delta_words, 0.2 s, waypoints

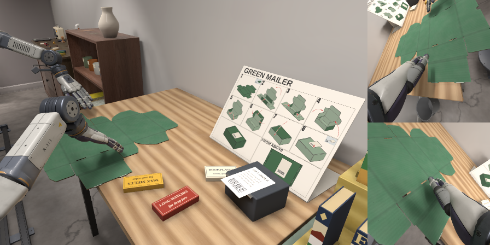R -298 463 669, -14 99 -9, 56 16 81, 29, tips 55 104 75, 27 144 97, 5 152 103, -17 145 97, -40 121 88. L -525 446 1091, -12 99 6, -89 -13 43, 30, tips 56 -104 74, 27 -144 96, 5 -153 102, -17 -142 101, -39 -121 88. Base. Camera 1293, 0 44 90, 100 0 0

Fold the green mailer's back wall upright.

R left 17 down 21 away 8 tipaway 11 ccw 14 tipright 3 close 1t500500500i500500500m500500500r500500500l500499500 L right 26 down 14 away 20 tipnear 5 cw 10 tipright 14 open 1t500500500i500500500m500500500r499497496l499498497 B500500500
